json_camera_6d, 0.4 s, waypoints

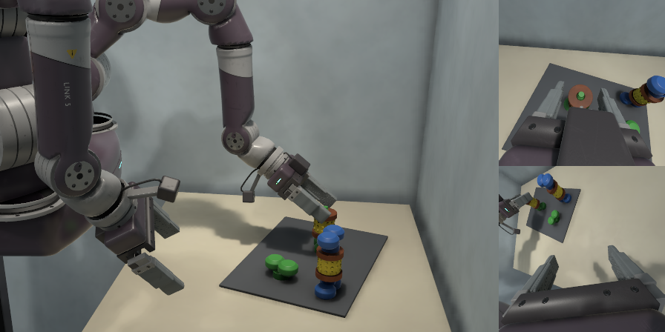R -117 133 894, 47 59 66, 14 68 -72, 94. L 153 83 1225, 76 65 -1, -28 32 -91, 66. Base. Camera 587, 1 -94 -33
{"right": {"position": [-0.117, 0.133, 0.894], "rotation": [0.869, -0.434, -0.238, 0.145, 0.682, -0.717], "gripper": 0.094}, "left": {"position": [0.153, 0.083, 1.225], "rotation": [0.581, -0.695, -0.424, -0.281, 0.318, -0.906], "gripper": 0.066}, "base": [0.000, 0.000, 0.000]}

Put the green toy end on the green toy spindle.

{"right": {"position": [-0.117, 0.133, 0.894], "rotation": [0.868, -0.435, -0.238, 0.145, 0.682, -0.717], "gripper": 0.094}, "left": {"position": [0.150, 0.073, 1.218], "rotation": [0.607, -0.638, -0.474, -0.324, 0.347, -0.880], "gripper": 0.066}, "base": [0.000, 0.000, 0.000]}
